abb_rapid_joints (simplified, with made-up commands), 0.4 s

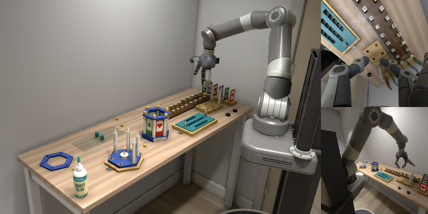R joints 93 29 57 100 -50 74 20, 415 -409 171, 3 -5 -100, 39 -92 6, 28, tips 0 -26 175, 30 124 157, 0 25 178, -30 125 157. Torso joints 646. Base. Camera 173 1352 788, 25 -88 -40, -96 -29 4
MoveAbsJ [92.6,29.3,57.3,100.3,-49.6,73.6,20.1], v10, fine, tool0;
g_MoveTo 27.7;
Set_thumb [0.0,-26.4,175.3];
Set_index [30.3,124.3,157.0];
Set_middle [0.0,24.6,177.8];
Set_ring [-30.3,124.8,156.9];
Set_torso [646.3];
Set_base [0.0,0.0,0.0];

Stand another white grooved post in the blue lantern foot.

MoveAbsJ [92.8,36.7,52.2,89.2,-54.5,78.3,8.8], v300, fine, tool0;
g_MoveTo 27.8;
Set_thumb [0.0,-25.9,175.2];
Set_index [30.3,124.4,156.9];
Set_middle [0.0,24.7,177.7];
Set_ring [-30.3,124.7,157.0];
Set_base [0.2,0.0,0.0];
